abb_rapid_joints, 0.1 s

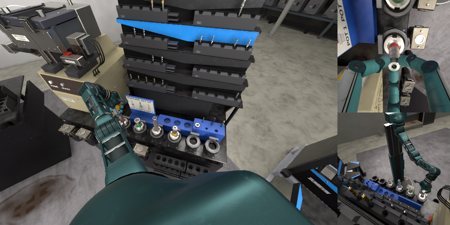R joints -2 59 44 -39 -93 -106, 668 -47 227, 0 0 -100, -22 97 0, 18, tips 0 -16 153, 15 9 153, -15 9 153. Torso joints 845. Base. Head -35 52. Camera 90 -43 835, 50 -35 -79, -57 -82 0
MoveAbsJ [-2.2,58.9,43.5,-39.3,-92.8,-106.1], vmax, fine, tool0;
g_MoveTo 17.7;
Set_thumb [0.0,-16.4,152.8];
Set_index [15.2,8.8,152.7];
Set_middle [-15.2,8.8,152.9];
Set_torso [845.1];
Set_base [0.0,0.0,0.0];
Set_head [-35.1,52.1];

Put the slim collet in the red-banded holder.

MoveAbsJ [-2.2,58.8,43.5,-39.3,-92.8,-106.1], vmax, fine, tool0;
g_MoveTo 20.3;
Set_thumb [0.0,-18.4,152.8];
Set_index [15.5,9.4,152.4];
Set_middle [-17.2,9.8,152.9];
Set_head [-34.9,52.1];
